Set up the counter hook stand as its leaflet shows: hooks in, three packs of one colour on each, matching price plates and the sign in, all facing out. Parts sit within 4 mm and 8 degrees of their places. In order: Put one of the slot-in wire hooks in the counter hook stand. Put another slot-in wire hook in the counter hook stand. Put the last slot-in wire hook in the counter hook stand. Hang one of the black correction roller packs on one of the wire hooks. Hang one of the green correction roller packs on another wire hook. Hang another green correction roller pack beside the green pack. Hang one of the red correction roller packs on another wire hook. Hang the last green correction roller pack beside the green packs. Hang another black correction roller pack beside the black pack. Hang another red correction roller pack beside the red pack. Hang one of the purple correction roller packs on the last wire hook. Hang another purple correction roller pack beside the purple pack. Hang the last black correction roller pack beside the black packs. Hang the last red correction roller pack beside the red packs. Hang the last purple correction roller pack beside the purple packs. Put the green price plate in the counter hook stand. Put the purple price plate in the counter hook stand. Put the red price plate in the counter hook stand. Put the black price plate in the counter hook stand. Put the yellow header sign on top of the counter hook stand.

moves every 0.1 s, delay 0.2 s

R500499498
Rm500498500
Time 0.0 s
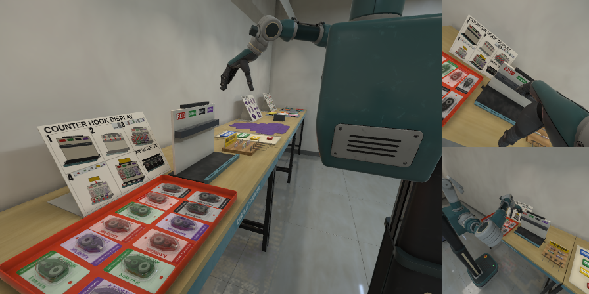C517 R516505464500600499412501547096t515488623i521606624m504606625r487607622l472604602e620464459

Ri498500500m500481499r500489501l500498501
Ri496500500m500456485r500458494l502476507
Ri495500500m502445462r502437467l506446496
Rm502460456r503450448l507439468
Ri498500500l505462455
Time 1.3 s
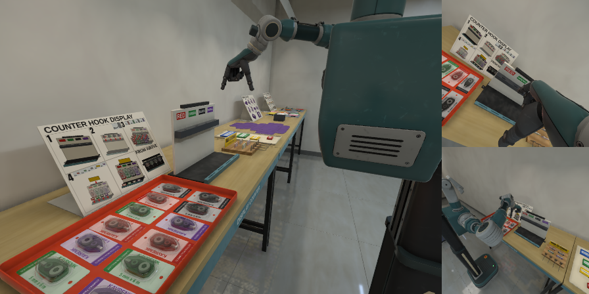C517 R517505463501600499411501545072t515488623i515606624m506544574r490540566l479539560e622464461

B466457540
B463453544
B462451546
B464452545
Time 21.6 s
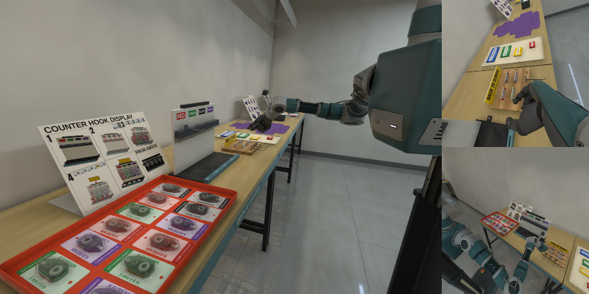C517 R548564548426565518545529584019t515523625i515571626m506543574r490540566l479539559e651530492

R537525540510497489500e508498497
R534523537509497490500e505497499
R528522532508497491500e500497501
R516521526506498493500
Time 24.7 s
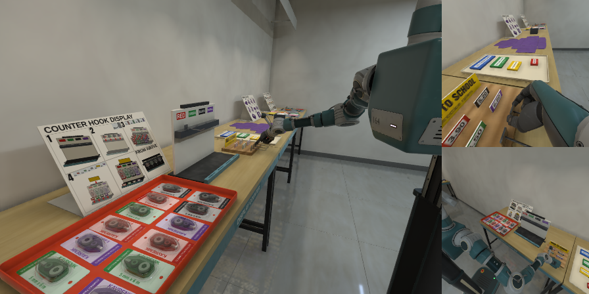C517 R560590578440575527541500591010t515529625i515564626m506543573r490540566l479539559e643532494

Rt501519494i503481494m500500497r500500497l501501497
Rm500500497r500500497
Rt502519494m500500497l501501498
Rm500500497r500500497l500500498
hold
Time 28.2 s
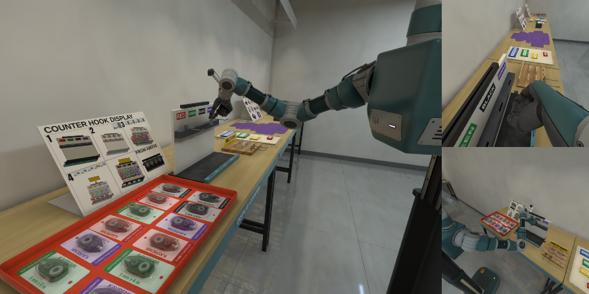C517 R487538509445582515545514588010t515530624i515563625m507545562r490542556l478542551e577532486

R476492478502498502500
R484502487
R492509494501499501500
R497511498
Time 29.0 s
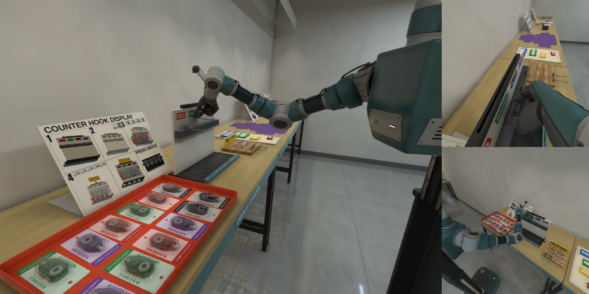C517 R475537500442580516541512590010t515530624i515563625m507545562r490542556l478542551e567532479

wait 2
R501499499500500499500
R501500499499500498500
R502501498498500497500
R502502498
R501501499
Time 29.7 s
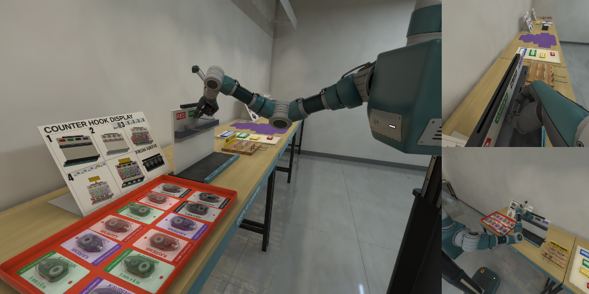C517 R475538500444582515542512590010t515530624i515563625m507545562r490542556l478542551e566531479

R500502499
R500502499
R500502498
R501501499500500499500
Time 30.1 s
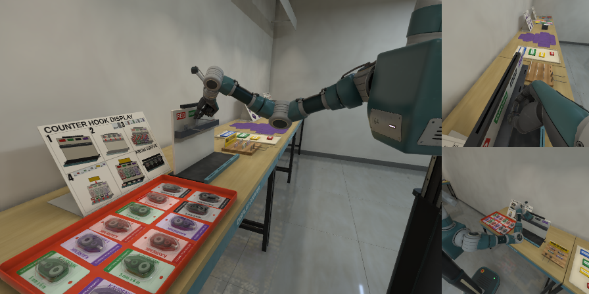C517 R475539500445582515542512590010t515530624i515563625m507545562r490542556l478542551e566532479

hold
R501501500501500498500
R500502499503500498500
R500503497504500497500
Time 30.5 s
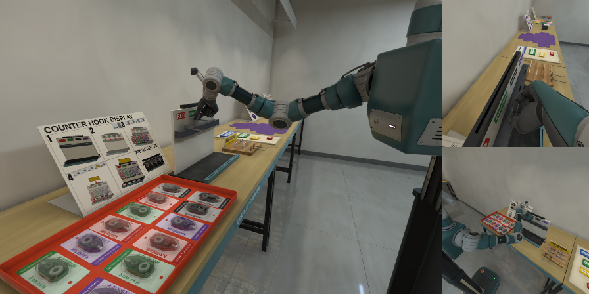C517 R475540500446583515542511590010t515530624i515563625m507545562r490542556l478542551e566532478

R499503496505500496500
R499503496506500496500
R499504496505500497500
R500505496504500498500
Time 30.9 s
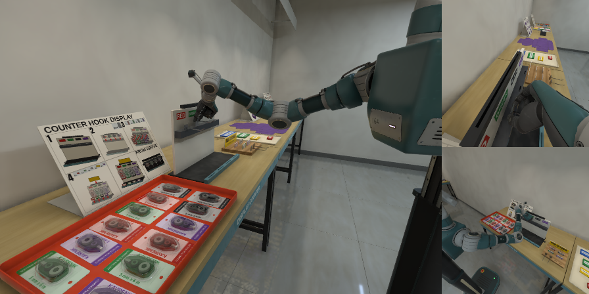C517 R475542499450584521542503591010t515530624i515563625m507545562r490542556l478542551e565531477

R501505497503500499500
R501505498
R501505499
R501505499
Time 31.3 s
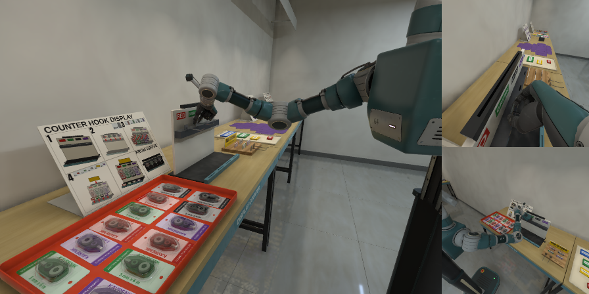C517 R475544499452584524542498591010t515530624i515563625m507545562r490542556l478542551e565532477

Rt501519494r500501499
hold
hold
Rt501510497i502491497
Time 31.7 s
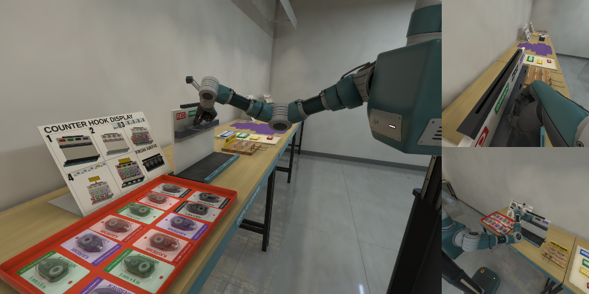C517 R475545499452584524542498591010t515530624i515563625m507545562r490543556l478542551e565533476

Rt501500500i500499500r500499500
Rt500499500i500501500
Rt500499500i499501500
Rt500498500i500502500
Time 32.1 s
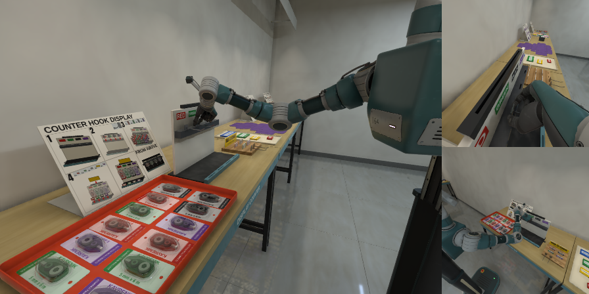C517 R475545499452584524542498591012t515528625i515564626m507545562r490542556l478542551e565533476

Rt500498500i500502500
Rt500495500i500505500m500499504r500499504l501498502
Rt500497500m500500505l501498503
Rm500499508r500497504l500498506
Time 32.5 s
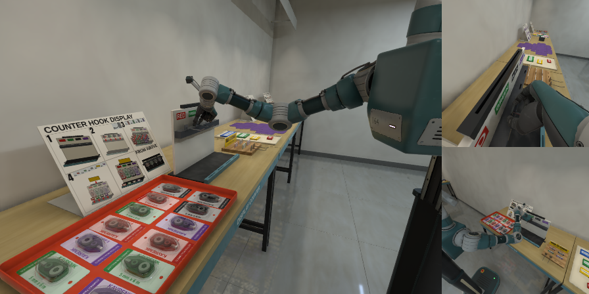C517 R475545499452584524542498591016t515525624i515567626m507545563r490542557l478541552e565533476

Rm500499507r500499505
Rm500498504
Rm500499503r500501503l501500502
Rm499500502r500500502l501500502
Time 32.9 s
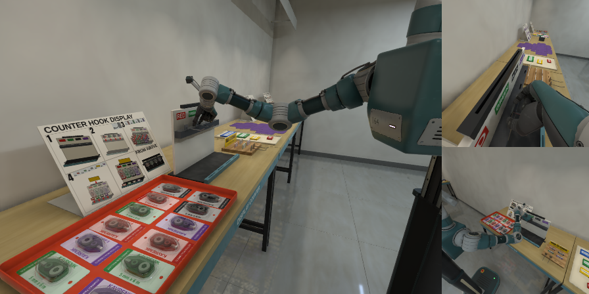C517 R475545499452584524542498591019t515523624i515570626m507543572r490540563l478539557e565533477

Rr500500502
Rm500501501
R503495497
R508486494e502494505
R514479494t500499500
R520477496500499501500
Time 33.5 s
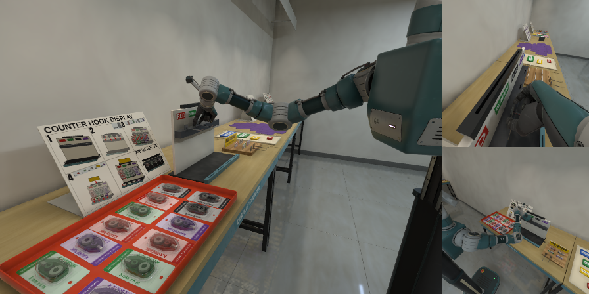C517 R475545498452584524542498591019t515523624i515571626m506544574r490540566l479539559e565532477

R525484502498498502500
R529495511497497503500
R534506521496497504500
R540514529495496505500
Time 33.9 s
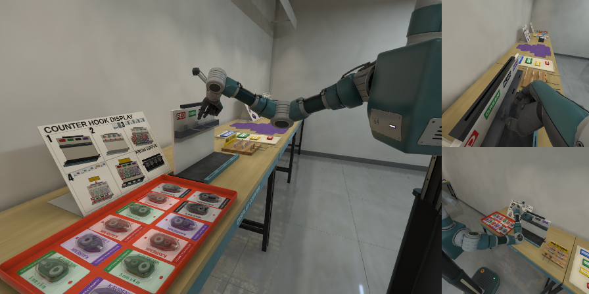C517 R482537498450584523541499591020t515523624i515571626m507544574r490540566l479539559e569532481

R545518534494495507500e566503527
R548520536494497508500e573495526
R549521535494500508500e573490520
R549522534493502507500e569484515
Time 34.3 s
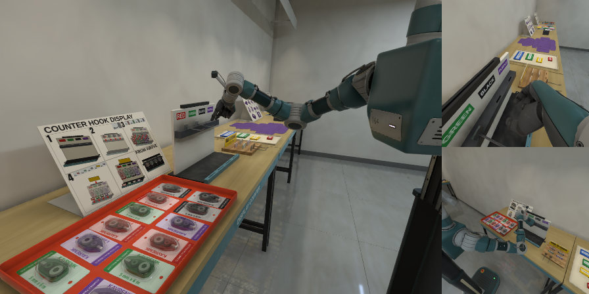C517 R499544511442581512534511593020t515522624i515571626m507544574r490540566l479539559e598534495

R546523532493504507500e564474512
R541522529495506506500
R538521527496506505500e541498496
R541524529498506503500e536521486
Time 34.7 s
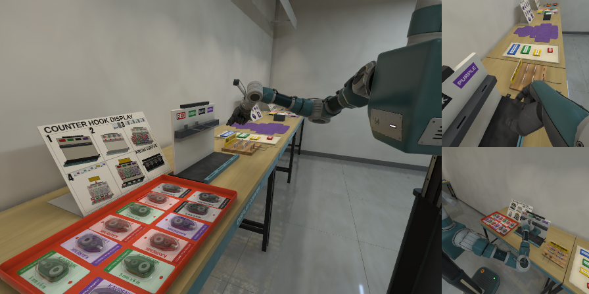C517 R516552524435576507536522591020t515523624i515571626m507544574r490540566l479539559e619528500

R547527532501505501500e537527481
R549526534505503499500e536521481
R549526534508501497500e533515482
R547526533510500495500e529512483
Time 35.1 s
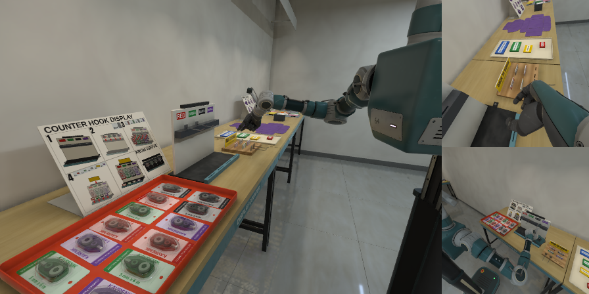C517 R534563539432573510541527587020t515523624i515571626m507544574r490540566l479539559e639533494

R545525532512500494500e525509484
R541523529512500494500e521507486
R535521525510499495500
R522520520507499496500
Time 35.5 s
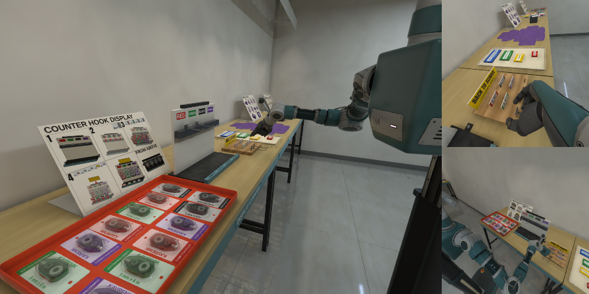C517 R553574554436574520542511590020t515523624i515571626m507544574r490540566l479539559e650537488

R509520516505500497500
R498518511
R494514507
R495506503501500500500
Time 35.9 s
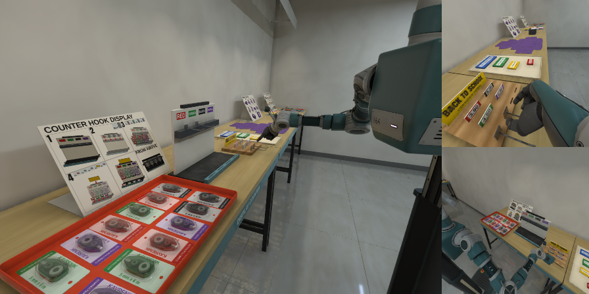C517 R560582563440575526541501591020t515523624i515571626m507544574r490540566l479539559e651540487

R498501500
hold
hold
hold
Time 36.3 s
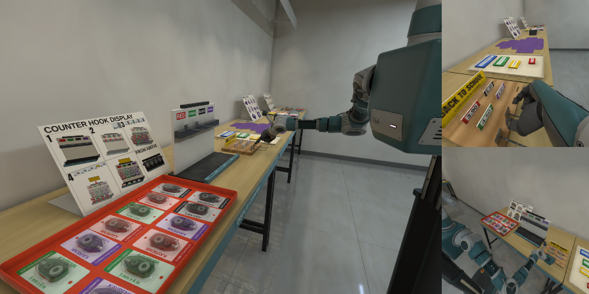C517 R558585565440575527541500591020t515523624i515571626m507544574r490540566l479539559e649540487

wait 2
R496505501
R492510503
R491511505e487501505
R492509504
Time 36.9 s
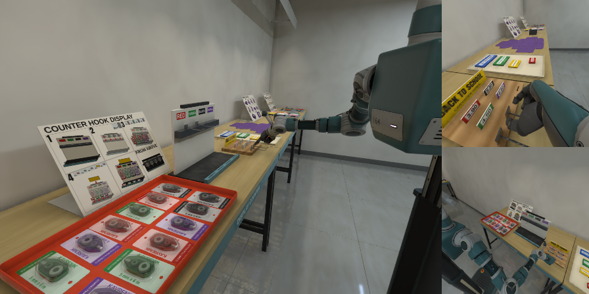C517 R557587565440575527541500591020t515523624i515571626m507544574r490540566l479539559e647541487

hold
R499501499
hold
Rt500506500i500493500
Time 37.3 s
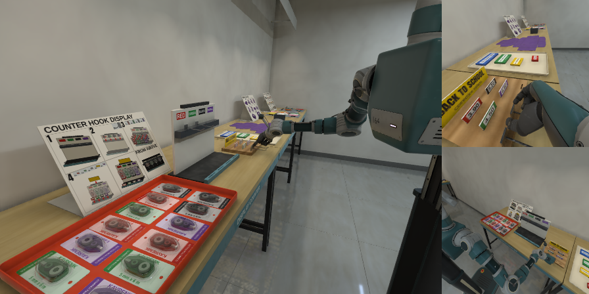C517 R554590566440575527541500591020t515523624i515571626m507544574r490540566l479539559e644542488

hold
Ri500493500
Rt501505500i501493500
Rt500501500i500496499
Rt501508498i502491497m500500499r500500499l500500499
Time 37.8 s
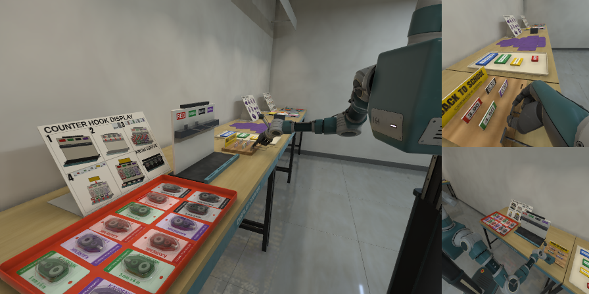C517 R554590566440575527541500591012t515527625i515564626m507544574r490540566l479539559e644542488

Rt501515495i502485494m500500497r500500497l500500497
Rt502520493i503482493l501500497
Rt502519494m500500497r500500497
Rt502519494i503482494m500500497r500500497l501501498
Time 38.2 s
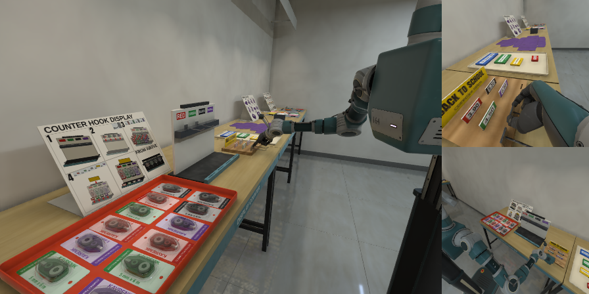C517 R554590566440575527541500591010t515528624i515562625m507544572r490540564l479539557e644542488

Rm500500497l500500498
Rm500500497r500500497l500500498
Rm500500497l500500498
R501495499m500500497r500501497l500501498
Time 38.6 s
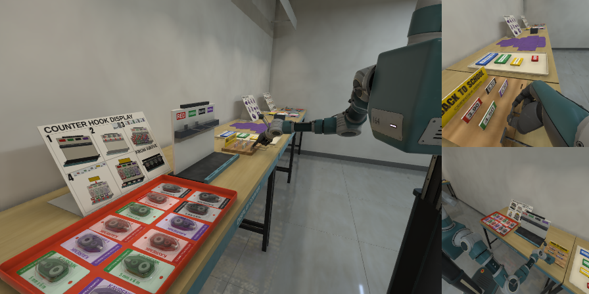C517 R554590566440575527541500591009t515529624i515562625m507544568r490540560l479539555e644542488

R501487498
R501477498m500500497l500501498
R500470497499501501500r500501499e505487506
R497468494496503502500e501487508
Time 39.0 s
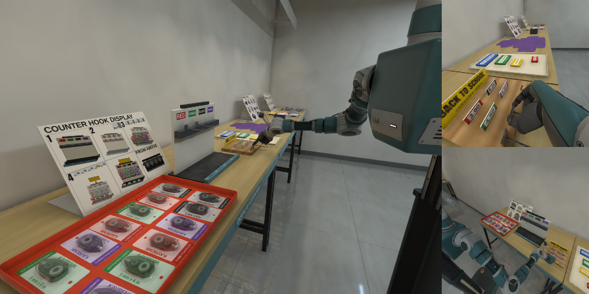C517 R555586566440575527541500591009t515529624i515562625m507544565r490541558l478541552e645540489

R492470491493506504500e495490508
R484471486489509507500m500501499r499501499l500501499e487493509
R476471481484513510500
R470470477479516512500
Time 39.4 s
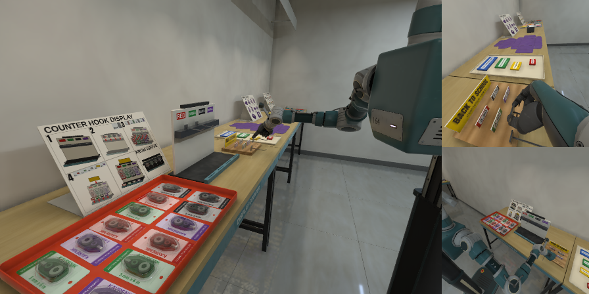C517 R551573563438574525548511587009t515529624i515562625m507544563r490542557l478541551e644536492

R467468475477518513500
R466467474477517511500
R466466474479514507500e460483515
R466467475482511504500e459479514
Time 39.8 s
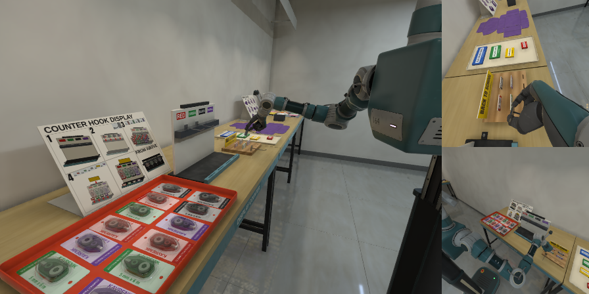C517 R538561553432571519563543565010t515529624i515562625m507545563r490542556l478542551e630534496

R468469477486507500500e458479512
R469471478488504496500e454486506
R470472479490501493500
R467471478491497491500
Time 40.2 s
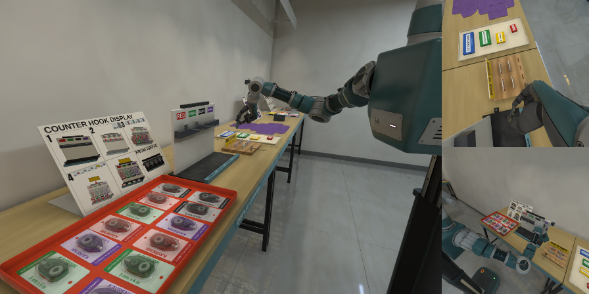C517 R525549543434574512570555546010t515529624i515562626m507545562r490542556l478542551e613526500

R465470477493495489500
R459470474498491488500e442478490
R454471471504487489500e450469491
R454477473512482492500e465474492
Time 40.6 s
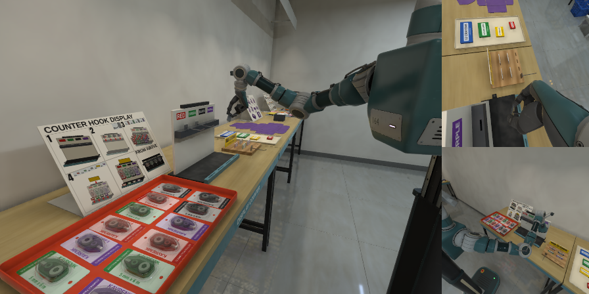C517 R513539535444583502575549545010t515529624i515562626m507545562r490542556l478542551e594523498

R457485476520479497500
R463495480524477502500
R470500483524479504500
R478505488520483505500
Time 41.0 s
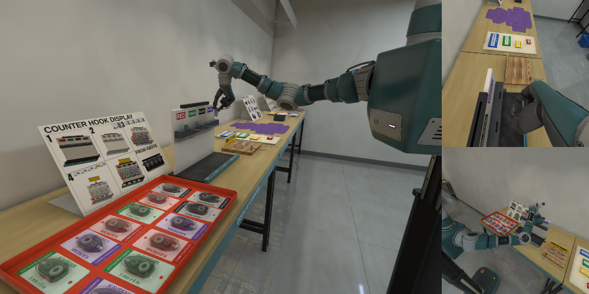C517 R493531524450587508560528575010t515529624i515562626m507545562r490542556l478542551e578515493

R483508491515487504500
R489511495509492503500
R494513498505496501500
R498510499
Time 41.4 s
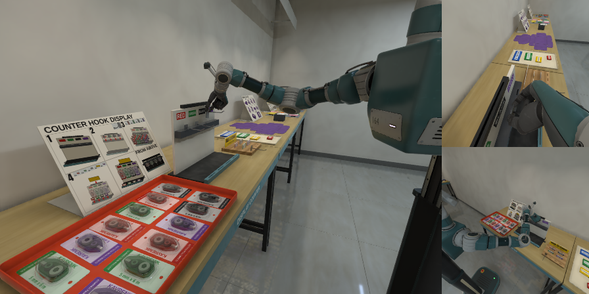C517 R485534520444581516543512590010t515529624i515562626m507545562r490542556l478542551e581519494

R500504499500500501500
hold
hold
hold
